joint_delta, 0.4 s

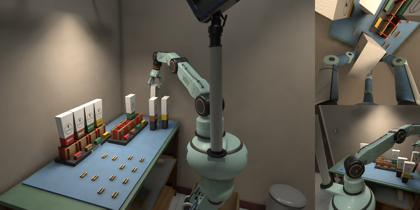R joints 49 53 34 10 83 -49, 482 -502 325, 14 0 -99, 99 1 14, 41, tips 0 -35 147, 20 16 144, -19 16 144. Torso joints 303. Base. Camera -100 1114 693, 31 -91 -29, -95 -32 1

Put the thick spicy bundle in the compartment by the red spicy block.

R437425566488501564485t500516496i494491497m507491496
